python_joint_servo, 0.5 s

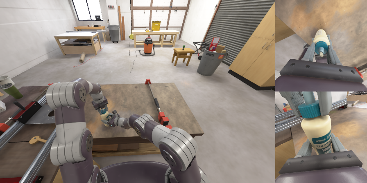R joints -38 34 69 45 146 45 18, 483 250 96, 45 85 -29, 88 -47 0, 61. L joints 8 33 -4 102 0 49 -149, 481 249 190, 1 0 -100, 62 -78 0, 41. Torso joints 808. Camera 27 -2 773, 76 -3 -65, -4 -100 0
right.servo_j([-0.660, 0.590, 1.211, 0.785, 2.551, 0.790, 0.310])
right.gripper.move(0.061)
left.servo_j([0.140, 0.582, -0.070, 1.772, -0.002, 0.851, -2.607])
left.gripper.move(0.041)
torso.move(0.808)

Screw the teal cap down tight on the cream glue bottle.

right.servo_j([-0.661, 0.596, 1.215, 0.781, 2.557, 0.797, 0.299])
right.gripper.move(0.050)
left.servo_j([0.141, 0.578, -0.060, 1.767, 0.001, 0.850, -2.925])
left.gripper.move(0.051)
